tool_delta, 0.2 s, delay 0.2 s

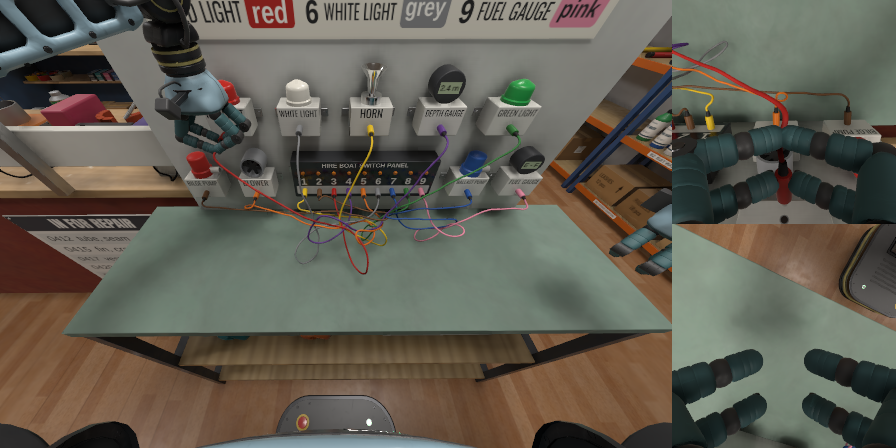R 510 337 213, 0 100 -1, -90 -1 -43, 26, tips 19 -21 109, 19 21 109, -19 21 109, -19 -20 109. L -220 227 392, 0 100 4, -100 0 2, 0, tips 19 4 109, 19 -7 109, -19 -11 108, -19 11 108. Base. Head 0 48. Camera 502, 0 74 67, 100 0 0

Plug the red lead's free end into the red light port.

R500500500500500500499t500500500i500500500m500500501r500500500 L486499500500499501501t500492494i500512490m500511492r500490493 B500500500 E500500
